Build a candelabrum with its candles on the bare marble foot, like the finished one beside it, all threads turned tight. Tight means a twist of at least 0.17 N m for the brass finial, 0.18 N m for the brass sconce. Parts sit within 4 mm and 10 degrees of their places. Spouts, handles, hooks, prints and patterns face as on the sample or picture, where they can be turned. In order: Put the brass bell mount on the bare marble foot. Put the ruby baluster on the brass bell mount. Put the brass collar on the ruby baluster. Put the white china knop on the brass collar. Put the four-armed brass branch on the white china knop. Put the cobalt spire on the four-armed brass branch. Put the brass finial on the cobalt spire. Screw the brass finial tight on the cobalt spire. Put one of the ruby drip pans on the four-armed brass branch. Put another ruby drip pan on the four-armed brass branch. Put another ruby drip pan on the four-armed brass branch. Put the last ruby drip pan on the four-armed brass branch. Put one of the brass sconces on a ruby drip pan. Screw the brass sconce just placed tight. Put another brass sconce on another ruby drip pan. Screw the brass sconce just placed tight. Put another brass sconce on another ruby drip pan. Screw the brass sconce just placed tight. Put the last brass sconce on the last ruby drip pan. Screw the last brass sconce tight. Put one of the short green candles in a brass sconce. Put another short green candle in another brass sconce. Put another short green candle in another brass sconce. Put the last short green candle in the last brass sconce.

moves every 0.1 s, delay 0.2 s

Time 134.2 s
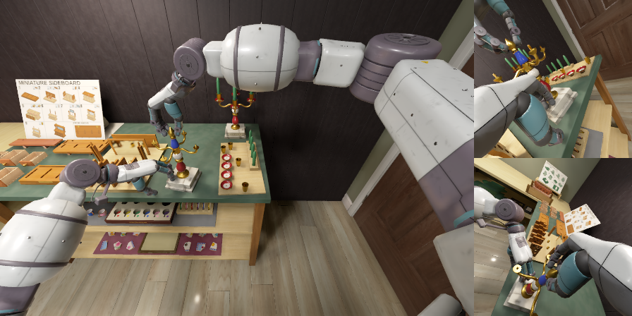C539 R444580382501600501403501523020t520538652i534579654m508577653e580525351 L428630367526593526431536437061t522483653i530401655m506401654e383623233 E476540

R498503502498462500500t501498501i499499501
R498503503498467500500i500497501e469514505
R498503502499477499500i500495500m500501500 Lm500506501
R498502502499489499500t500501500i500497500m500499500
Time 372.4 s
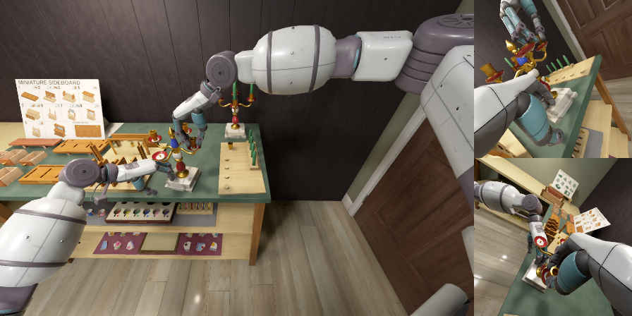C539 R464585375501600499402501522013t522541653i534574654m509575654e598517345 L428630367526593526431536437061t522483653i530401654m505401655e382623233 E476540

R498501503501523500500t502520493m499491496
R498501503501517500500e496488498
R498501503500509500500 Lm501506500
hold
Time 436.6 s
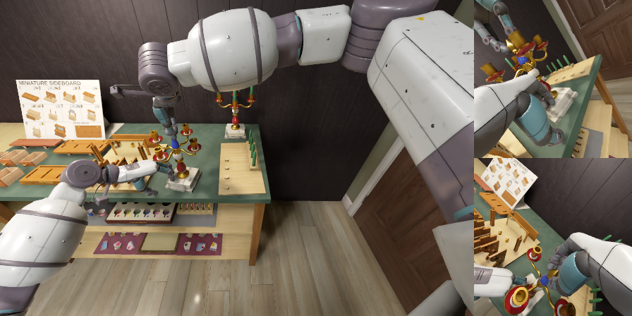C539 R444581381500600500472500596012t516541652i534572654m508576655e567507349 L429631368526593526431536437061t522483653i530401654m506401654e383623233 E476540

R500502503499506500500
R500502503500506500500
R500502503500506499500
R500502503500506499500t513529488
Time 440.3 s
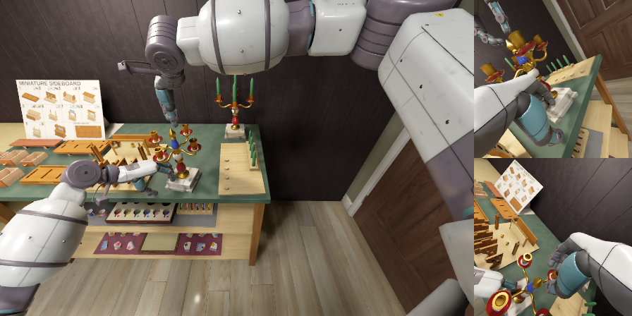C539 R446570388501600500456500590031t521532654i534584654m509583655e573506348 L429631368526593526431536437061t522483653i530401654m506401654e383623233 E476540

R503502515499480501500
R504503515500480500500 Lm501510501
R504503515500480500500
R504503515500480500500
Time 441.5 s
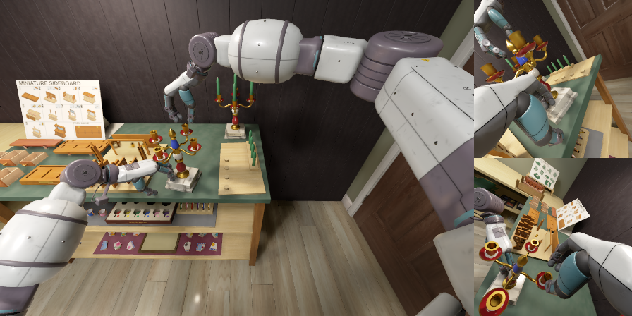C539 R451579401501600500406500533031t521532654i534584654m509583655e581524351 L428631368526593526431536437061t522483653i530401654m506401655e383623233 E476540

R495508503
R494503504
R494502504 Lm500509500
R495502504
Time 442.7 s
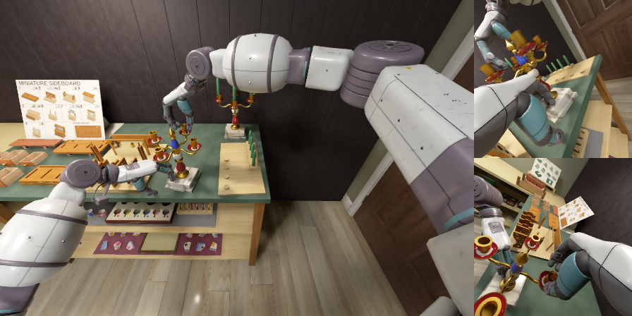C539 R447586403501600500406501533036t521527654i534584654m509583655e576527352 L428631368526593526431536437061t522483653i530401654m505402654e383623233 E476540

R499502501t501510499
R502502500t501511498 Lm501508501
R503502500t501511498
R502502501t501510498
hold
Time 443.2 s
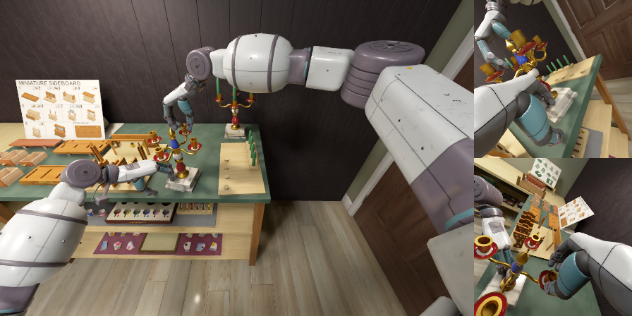C539 R448586402501600500406501533033t521530654i534584654m509583655e577527352 L428631368525593526431536437061t522483653i530401654m506401654e383623233 E476540

hold
hold
R496501502
R494501503t501505499
R493501503
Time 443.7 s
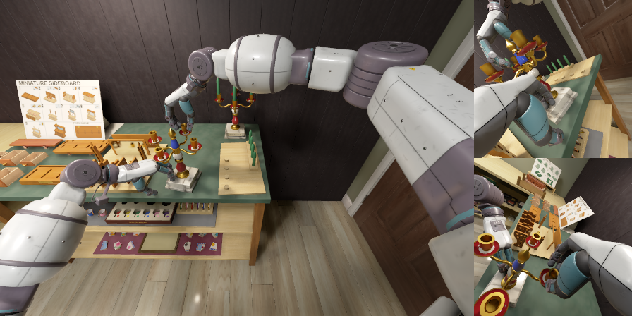C539 R449586402501600500406500533029t521534653i534584654m509583655e578527352 L428631368525593526431536437061t522483653i530401654m506401654e383623233 E476540

R493501503
R493501503
R492501504
R491502504
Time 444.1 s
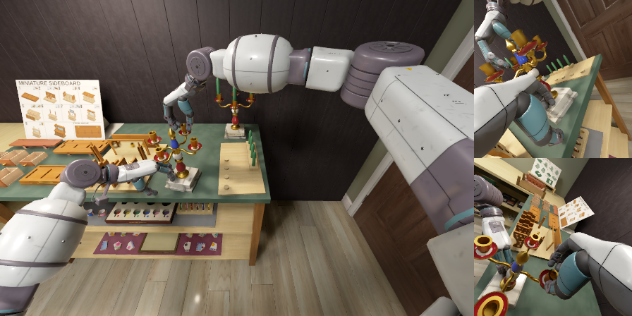C539 R447586403501600500406501533032t521531653i534584654m509583655e576527352 L428631368525593526431536437061t522483653i530401654m506401654e383623233 E476540

R491502504
Rt502512498 Lm501509501
Rt502513498
R497502502t502514498
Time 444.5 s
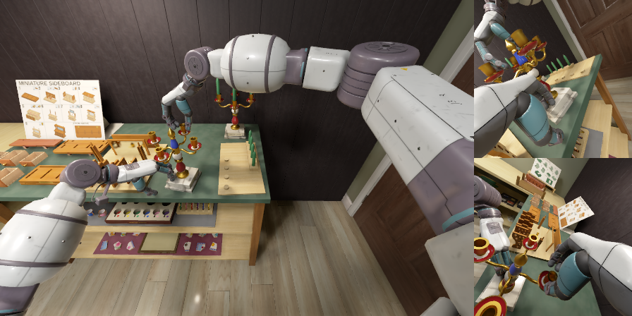C539 R445586403501600500406501533035t521528654i534584654m509583655e574528353 L428631368525593526431536437061t522483653i530401654m506401654e382623233 E476540

R498502501t502515498
R500502500t502516497 Lm501508501
R502502500t502516497
Re503496499
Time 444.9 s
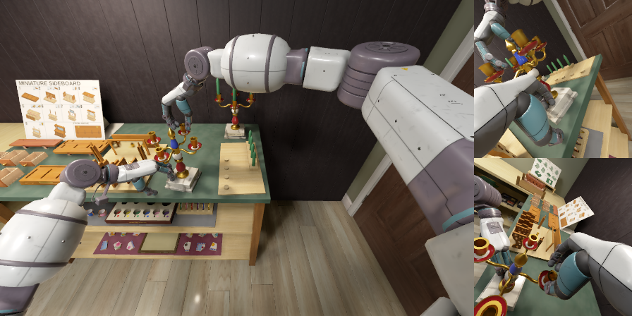C539 R446586403501600500406501533034t521529654i534584654m509583655e575527353 L428631368525593526431536437061t522483653i530401654m506401654e382623233 E476540

R498502501t502513497
hold
hold
hold
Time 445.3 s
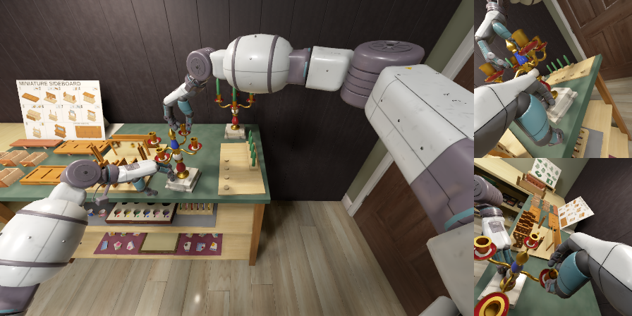C539 R447587403501600500406500533029t521534653i534584654m509583655e576527352 L428631368525593526431536437061t522483653i530401654m506401654e383623233 E476540

R495501503t502510498 Lm500508501
R493501503t502509498
R491501503
R491501504t502509498
R490501504 Lm501508501
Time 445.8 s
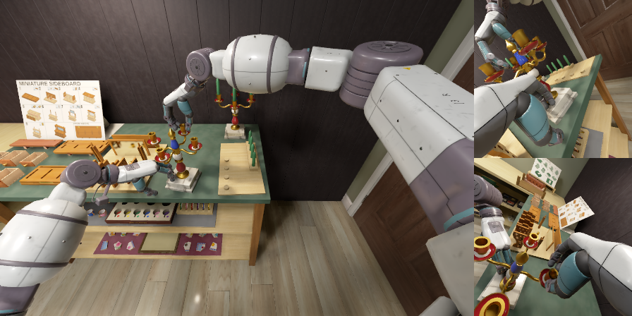C539 R447587403501600500406501533030t521533653i534584654m509583655e576527352 L428631368525593526431536437061t522483653i530401654m505401654e383623233 E476540

R491502504
hold
hold
hold
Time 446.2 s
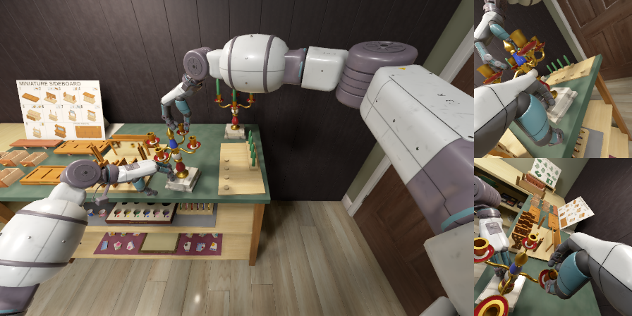C539 R445586404501600500406501533031t521532653i534584654m509583655e574527353 L428631368525593526431536437061t522483653i530401654m505401654e383623233 E476540

R497503502
R500503501
R502502500
R501502500
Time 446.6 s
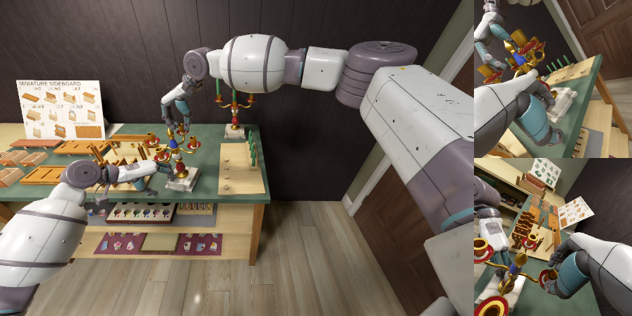C539 R445587404501600500406501533031t521532653i534584654m509583655e573527353 L428631368525593526431536437061t522483653i530401654m505401654e383623233 E476540

Lm501508501
hold
Rt503510498
hold
R498501502t503509498
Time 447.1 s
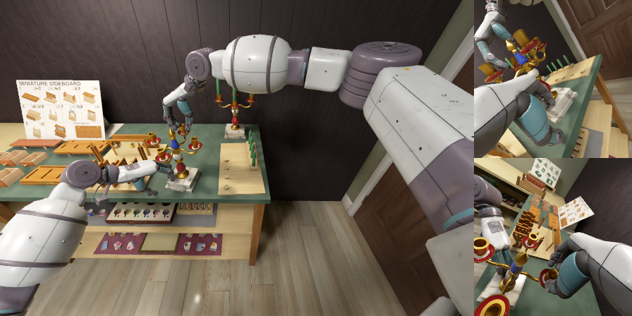C539 R447587403501600500406501533029t521534653i534584654m509583655e576527352 L428631368525593526431536437061t522483653i530401654m506401655e383623233 E476540

R501501501
R502497501
R501490502t502507498
R499487502t502505499
Rt501503499 Lm501508500
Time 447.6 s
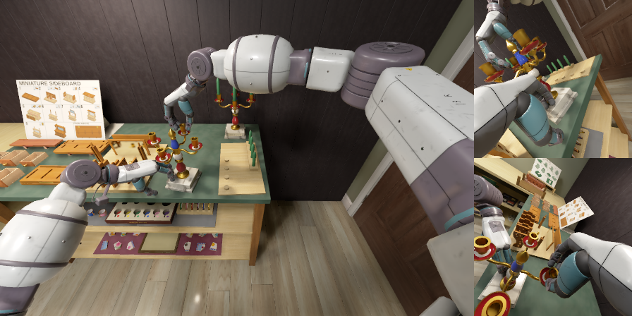C539 R448586403501600500406500533026t522537652i534584654m509583655e577527352 L428631368526593526431536437061t522483653i530401654m506401655e383623233 E476540

hold
Rt501503500
Rt500502500
R499500502t499500500m500498500
R508493501t499499500i499497500m500496500 Lm500508501
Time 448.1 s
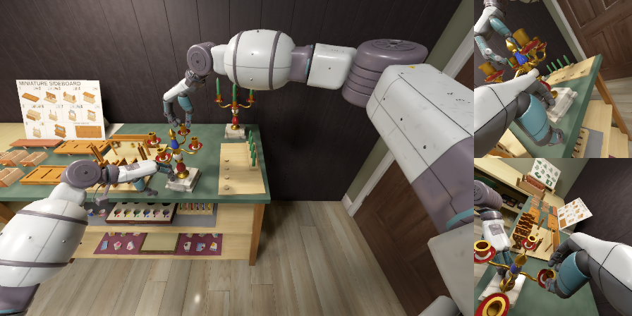C539 R448583403500600500406500533027t522536653i534584654m509583655e577526352 L428631368525593526431536437061t522483653i530401654m506401654e383623233 E476540

R520486501t499498500e519491495
R537486501499501500500i500496501e534491491
R548492500499504500500t500501500i500501500
R556500499499508501500t501509498i500498499m499496498
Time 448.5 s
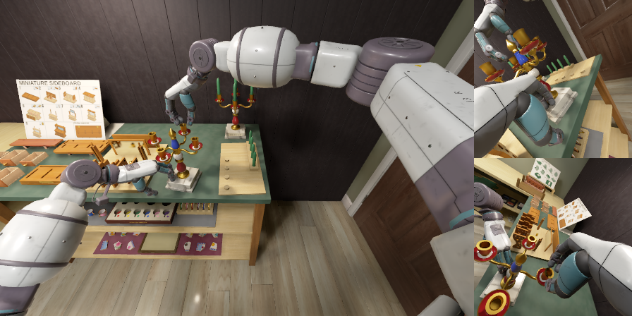C539 R452580403501600501406500533026t522535653i533582654m509580655e581525351 L429631368526593526431536437061t522483653i530401654m506400654e383623233 E476540

R557504499500510501500t500502500i500498500m499500500
R557507498500512500500t500501500i500498500m500499500e553502478
R556508498500514500500t500506499i499496499m500497499e550499476 Lm500509501
R556508498500515500500t500498501i500501500m500501500e549501474
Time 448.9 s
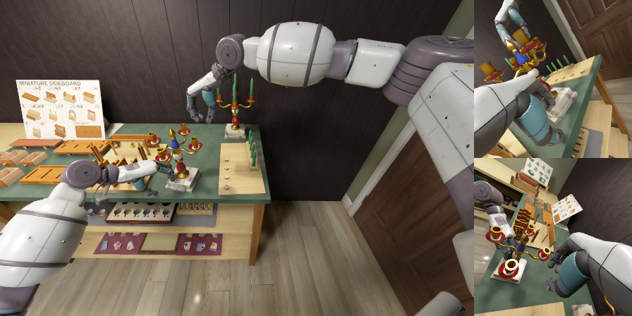C539 R470578402499600500408499540020t522538652i534580654m509577654e601525345 L428631368526593526431536437061t522483653i530401654m506401654e383623233 E476540

R556509498500515501500t500503500i500498500m500499500e547507473
R556510498499515501500t499496501i501501501m500503501e545507471
R555514499499514500500 Lm501509500
R550521501500511500500
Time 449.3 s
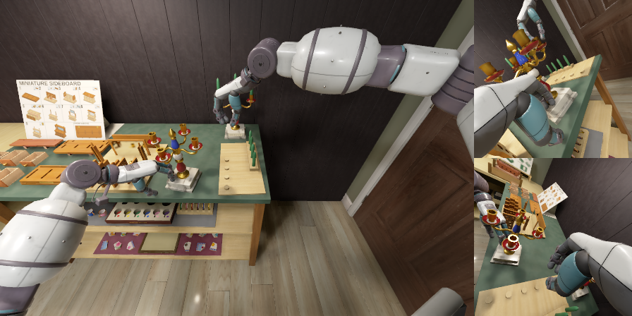C539 R496580400498600502419497559019t522539653i533579654m509577654e621526335 L428631368526593526431536437061t522483653i530401654m505401655e383623233 E476540

R542531502500508500500i500501500
R528544503
R515550504499502499500e507511495
R504546503
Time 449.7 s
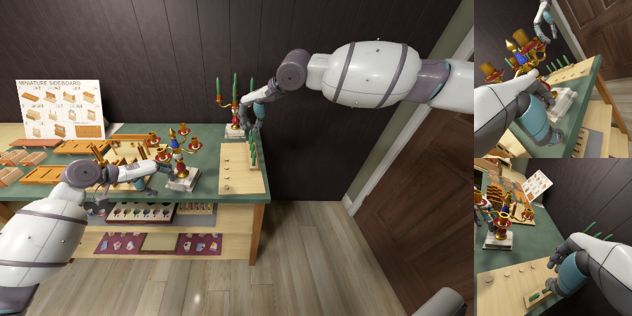C539 R516587399497600502430496571021t521537653i534579655m509579654e636531324 L428631368526593526431536437061t522483653i530401654m506401654e383623233 E476540

R500536503
R499521502
hold
hold
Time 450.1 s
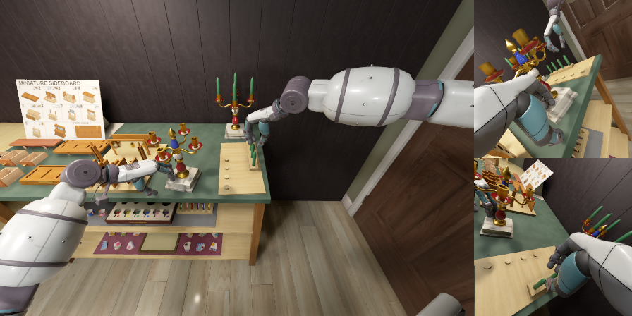C539 R520605400498600501431497573022t521537653i534579654m509579654e638535322 L429631368526593526431536437061t522483653i530401654m506401654e383623233 E476540

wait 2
Lm500509501
R499504502
R499511502
R499520503
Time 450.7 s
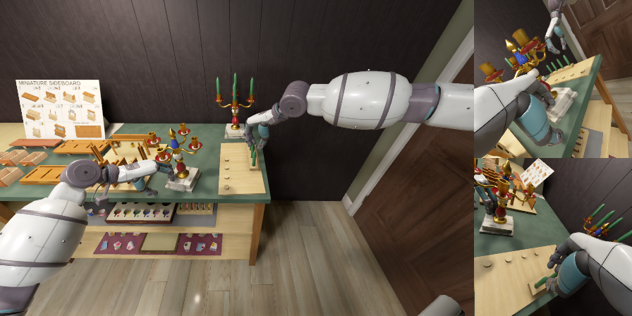C539 R521606400498600502431497573022t521537653i534579654m509579654e637536323 L429631368526593526431536437061t522483653i530401654m506401654e383623233 E476540

R499527503500500500500
R499528503 Lm501510501
R499525502
R499520502e498501502
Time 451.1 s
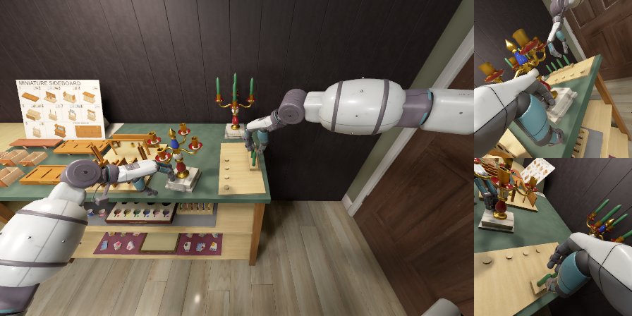C539 R520614400498600502431497573022t521537653i534579654m509579654e637538323 L429631368526593526431536437061t522483653i530401654m506401654e383623233 E476540

R499513501
hold
hold
Rt500501500i500499500m500499500
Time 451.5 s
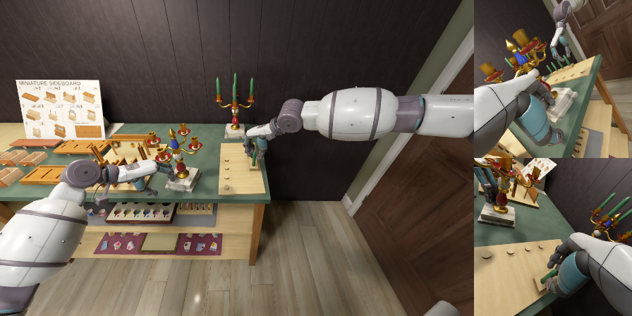C539 R520621400498600502431497573022t521537653i534579654m509579654e636539324 L428631368526593526431536437061t522483653i530401654m506401655e383623233 E476540

Rt500505500i500495500m500495500
R499501502
Rt500504500i500495500m500495500
Rt500504500i500495500m500495500
Rt500504500i500495500m500495500
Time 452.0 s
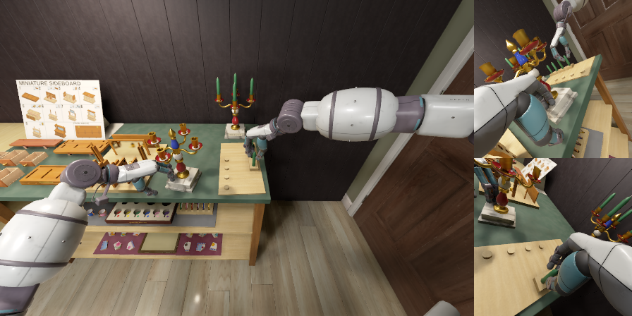C539 R520621400498600502431497573014t521540653i534575655m509575654e636539324 L428631368526593526431536437061t522483653i530401654m506401655e383623233 E476540

Rt500504500i500495500m500495500 Lm501509500
Rt500499500i500495500m500495500
Ri500494500m500495500
Rt500504499i499498499m500499499 Lm500509500
